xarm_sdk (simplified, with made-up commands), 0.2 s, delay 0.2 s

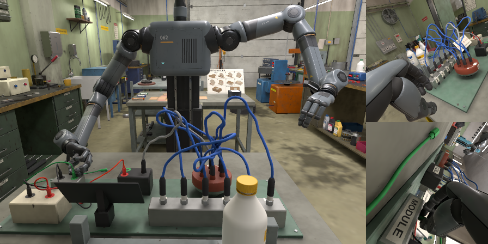R 531 -342 67, 97 10 -21, -10 99 2, 4, tips 16 38 123, 24 58 125, 6 58 124, -13 42 61. L 419 471 222, 17 -39 -90, -82 45 -35, 24, tips 16 -27 124, 25 -67 125, 6 -67 125, -13 -41 66. Base. Camera 1281 106 473, -96 -8 -28, -8 100 -1
right.set_servo_cartesian([530.8, -342.5, 67.0, 174.4, 77.9, -179.6])
right.set_gripper_position(32)
right.move_thumb(15.7, 37.7, 123.4)
right.move_index(24.5, 58.0, 125.4)
right.move_middle(5.6, 57.5, 124.4)
right.move_ring(-13.3, 41.6, 61.2)
left.set_servo_cartesian([418.8, 470.8, 221.9, -159.0, -14.3, -123.9])
left.set_gripper_position(210)
left.move_thumb(16.2, -26.7, 123.6)
left.move_index(25.3, -67.0, 124.6)
left.move_middle(5.6, -67.0, 124.6)
left.move_ring(-13.2, -40.7, 66.2)
base.move(0.0, 0.0, 0.0)

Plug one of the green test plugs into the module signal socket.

right.set_servo_cartesian([531.9, -342.5, 69.8, 174.7, 77.8, -179.4])
right.set_gripper_position(0)
right.move_thumb(18.1, 48.5, 120.1)
right.move_index(24.0, 51.9, 123.1)
right.move_middle(5.6, 52.7, 122.6)
right.move_ring(-13.4, 41.6, 60.9)
left.set_servo_cartesian([419.9, 469.8, 222.1, -159.1, -14.3, -123.9])
left.set_gripper_position(209)
left.move_thumb(16.3, -26.6, 123.6)
left.move_index(25.2, -67.0, 124.6)
left.move_middle(5.6, -66.2, 124.7)
left.move_ring(-13.3, -41.0, 65.4)
